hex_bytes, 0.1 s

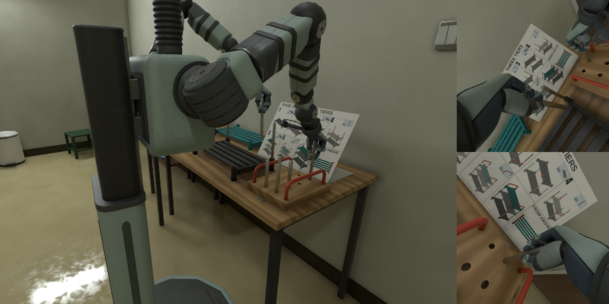R 319 322 882, -1 100 0, 77 1 63, 5, tips 13 28 104, 19 44 105, 5 47 105, -8 34 51. L 140 176 1023, 0 100 0, -94 0 -34, 4, tips 12 -29 105, 20 -43 106, 5 -48 105, -8 -36 47. Base. Camera 1147, 0 33 94, 100 -1 0

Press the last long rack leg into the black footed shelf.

7FD80375A800800800FFF8008008008008008008008008008008008007F07DE7F4800800800FFF800800800800800800800800800800800800800800800
